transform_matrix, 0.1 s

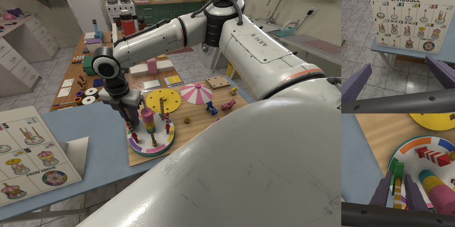R 450 -84 91, 0 1 -100, -76 -65 0, 31. L 234 420 351, 65 0 -76, 0 -100 0, 128. Base. Head -37 52. Camera 130 -46 497, 49 -38 -78, -61 -80 0
right matrix: 0.654 -0.756 -0.004 0.450 -0.756 -0.654 0.009 -0.084 -0.010 -0.003 -1.000 0.091; gripper: 0.031
left matrix: 0.764 -0.003 0.645 0.234 -0.002 -1.000 -0.002 0.420 0.645 0.000 -0.764 0.351; gripper: 0.128
base: 0.000 0.000 0.000
head: -0.651 0.901

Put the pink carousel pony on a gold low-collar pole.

right matrix: 0.654 -0.756 -0.003 0.451 -0.756 -0.654 0.009 -0.085 -0.009 -0.003 -1.000 0.124
head: -0.649 0.901
